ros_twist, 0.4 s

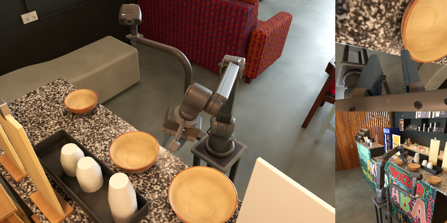R 376 39 94, 19 -27 -94, 54 -77 33, 30. Camera 797 400 705, -55 -50 -67, -67 74 0

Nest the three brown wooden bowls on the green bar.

twist: {linear: {x: 0.066, y: -0.064, z: -0.071}, angular: {x: 0.00, y: 0.00, z: 0.00}}
gripper: {position: 0.030}
